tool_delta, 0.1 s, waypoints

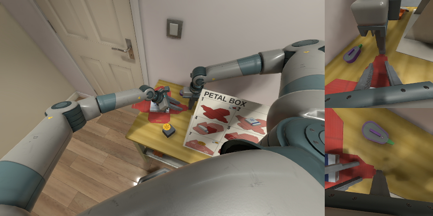R 178 650 450, 1 100 0, 100 -1 -7, 0. L 105 644 456, 72 67 15, 20 0 -98, 40. Base. Head -22 55. Camera 662, 0 82 57, 100 0 0

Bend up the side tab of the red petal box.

R501496502504500499501 L494500503500498500499 B500500500 E500499
